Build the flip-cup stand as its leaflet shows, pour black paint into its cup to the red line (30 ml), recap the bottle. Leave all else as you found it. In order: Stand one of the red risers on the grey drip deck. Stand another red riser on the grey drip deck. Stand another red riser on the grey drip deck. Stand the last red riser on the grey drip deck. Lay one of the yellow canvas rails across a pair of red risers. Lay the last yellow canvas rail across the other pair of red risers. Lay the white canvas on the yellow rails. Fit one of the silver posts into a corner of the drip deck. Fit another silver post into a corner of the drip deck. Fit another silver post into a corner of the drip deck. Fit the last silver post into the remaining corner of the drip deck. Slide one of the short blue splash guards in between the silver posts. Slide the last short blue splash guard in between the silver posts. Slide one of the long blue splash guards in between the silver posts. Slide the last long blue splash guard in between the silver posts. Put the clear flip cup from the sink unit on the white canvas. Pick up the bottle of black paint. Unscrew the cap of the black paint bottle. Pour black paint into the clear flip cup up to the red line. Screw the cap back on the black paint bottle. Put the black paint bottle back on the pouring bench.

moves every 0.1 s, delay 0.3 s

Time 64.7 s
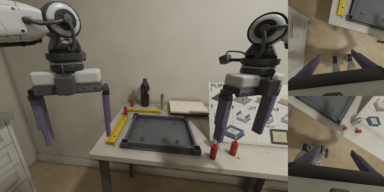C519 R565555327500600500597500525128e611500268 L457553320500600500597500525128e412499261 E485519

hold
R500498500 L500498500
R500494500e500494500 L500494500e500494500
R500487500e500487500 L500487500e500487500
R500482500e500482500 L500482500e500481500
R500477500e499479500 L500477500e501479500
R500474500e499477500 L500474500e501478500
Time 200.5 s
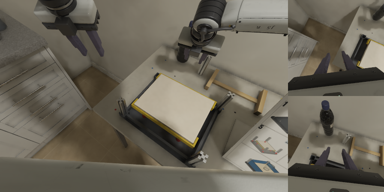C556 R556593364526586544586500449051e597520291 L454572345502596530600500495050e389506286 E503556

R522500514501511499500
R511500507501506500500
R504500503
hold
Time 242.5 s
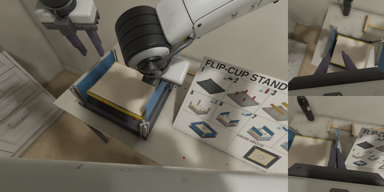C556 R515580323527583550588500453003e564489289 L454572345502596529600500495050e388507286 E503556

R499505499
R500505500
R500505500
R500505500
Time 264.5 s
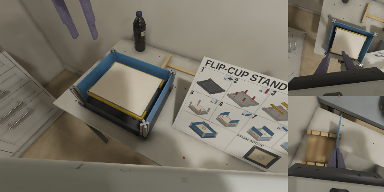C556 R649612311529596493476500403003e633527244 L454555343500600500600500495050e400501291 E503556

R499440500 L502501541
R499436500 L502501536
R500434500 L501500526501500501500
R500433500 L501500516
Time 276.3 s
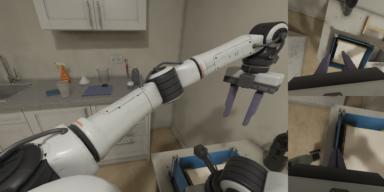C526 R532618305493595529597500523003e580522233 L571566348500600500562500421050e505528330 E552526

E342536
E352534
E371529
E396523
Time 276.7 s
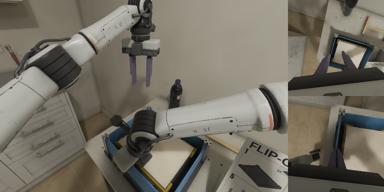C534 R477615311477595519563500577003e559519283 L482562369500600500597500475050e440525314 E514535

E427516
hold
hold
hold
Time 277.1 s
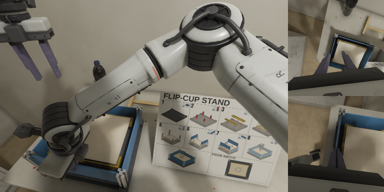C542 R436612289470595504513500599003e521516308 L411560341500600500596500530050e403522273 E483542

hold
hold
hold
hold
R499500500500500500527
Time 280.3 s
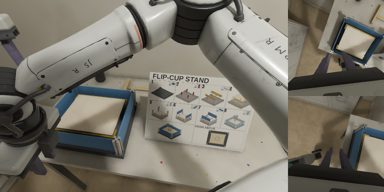C543 R431593283470595501504500600030e518508309 L400560332500600500592500539050e400522263 E477543

B459499529
B470499522
L501501502 B483499513
L501502503 B496500505
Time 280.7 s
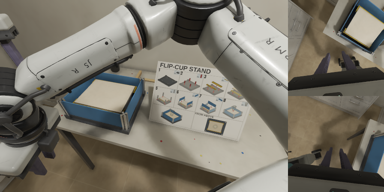C543 R431593283470595501504500600030e518508310 L400559332500600500592500539050e399522264 E477543

B505500505
B510500511
B514500518
B519501525
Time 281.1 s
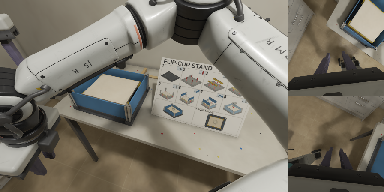C543 R430593283470595501504500600030e517507310 L400559332500600500592500539050e399522264 E477543

L499500500 B524501532
L498501500 B528501539
R499500500 B533501544
B538502550
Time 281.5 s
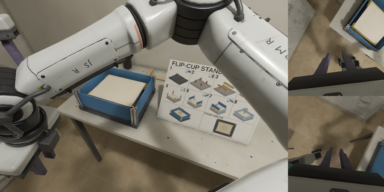C543 R430593283470595501504500600030e517508310 L400559332499600500592501539050e399522264 E477543

B542502555
L499501500 B545503560
B549503565
L499500499 B552503569
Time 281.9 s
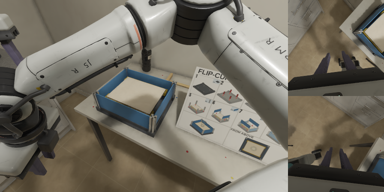C543 R430593283470595501504500600030e517508310 L400559332499600500592500539050e399522263 E477543

B555503572
B557504576
B559505579
R499500499 B561505580
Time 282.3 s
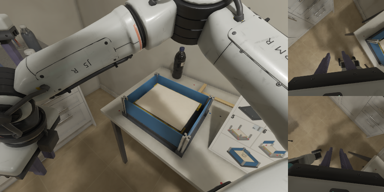C543 R430593283470595501504500600030e517507309 L400559332500600500592500539050e399522263 E477543

B562505581
B563505583
B563505584
B563504583
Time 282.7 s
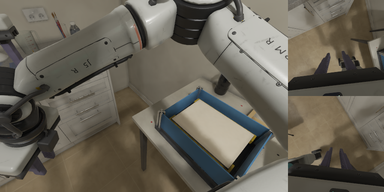C543 R430593283470595501504500600030e517507309 L400559332500600500592500539050e399522263 E477543

B562504582
B561505581
B560505579
B558504577
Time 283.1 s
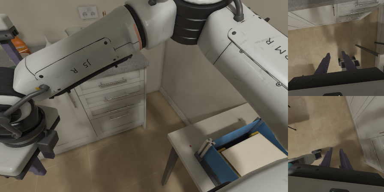C543 R430593283470595501504500600030e517507309 L400559332500600500592500539050e399522263 E477543

B556503574
B553503570
B550503566
B547503562
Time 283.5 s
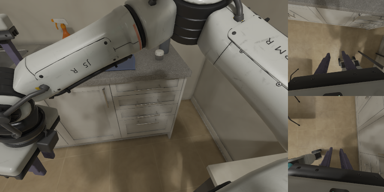C543 R430593283470595501504500600030e517507309 L400560332500600500592500539050e399522263 E477543

R500500500 B543502557
B539502552
L501499500 B535502546
B531501540
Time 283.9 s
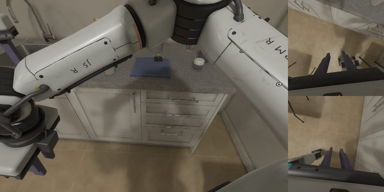C543 R430593283470595501504500600030e517507309 L400559332500600500592500539050e399522263 E477543

B526501534
B521500528
B516500521
R501500500 L501500500 B511500515
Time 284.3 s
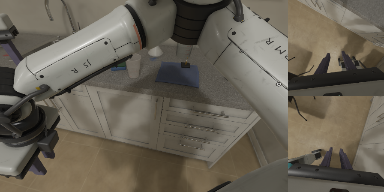C543 R430593283470595501504500600030e518508309 L400559332500600500592500539050e399522263 E477543

L502500501 B506500508
hold
R501499500
hold
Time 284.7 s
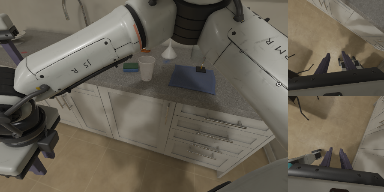C543 R430593283470595501504500600030e518508309 L400559332500600500592500539050e399522263 E477543

hold
hold
R505498509500503500540
R511496520500507500540
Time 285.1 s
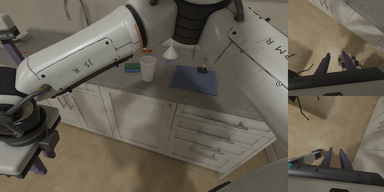C543 R431593283470595501504500600030e518508310 L401559332500600500592500539050e400522264 E477543

R519493533500510501540
R525491542500513501540
R529490549500516501540
R530489554500518501540e537491508
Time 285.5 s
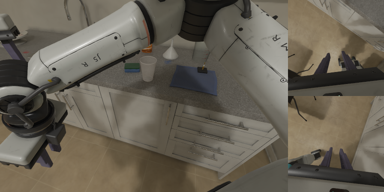C543 R434591289470595503511500599030e521507311 L400559332500600500592500539050e400522263 E477543

R531489555501518501540
R532489555501518500524
R532489555501518500500
R532488556501518500500
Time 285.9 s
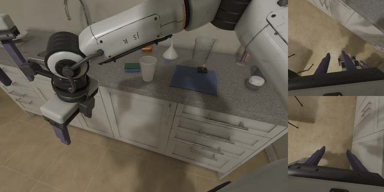C543 R447587311469595511535501594101e537504316 L400559332500600500592500539050e400522263 E477543

R532488556501519501500
R532489555501519501500e522497499
R532489555501518500500
R532488555501518500500
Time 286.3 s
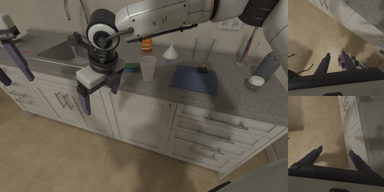C543 R461582336473594520559500581115e551503318 L400559332500600500592500539050e400522263 E477543

R533489555502518500500
R533489555502518500500
R533489555502518500500
R533489554502518500500e498502501
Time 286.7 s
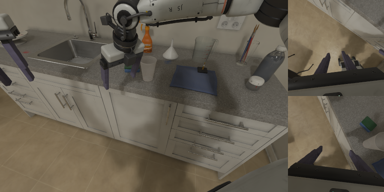C543 R475576360478594527579501561115e560503318 L400559332500600500592500539050e400522263 E477543

R532489554502516500500e493503502
R531489554502515500500e489507504
R529495549501515500500e485511505
R525500542501515500500e481511504
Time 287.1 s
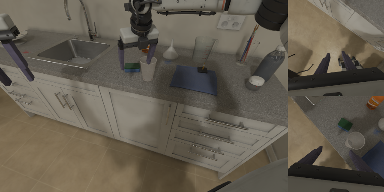C543 R490572384486593534593500537115e562505319 L400559332500600500592500539050e400522263 E477543

R516505528502514500500
R508507514502511500500
R503505505502506500500
hold
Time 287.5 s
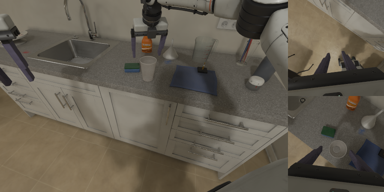C543 R502570404494593537599500516115e555509321 L400560332500600500592500539050e400522263 E477543

hold
R499500500
hold
hold
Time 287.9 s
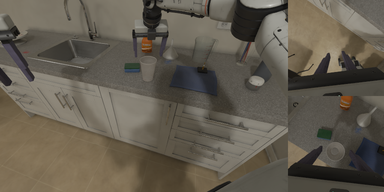C543 R504572406497592539600500508115e553511321 L400559332500600500592500539050e400522263 E477543

hold
R500510501
R500520503
R500527502
R500528501
R500523500
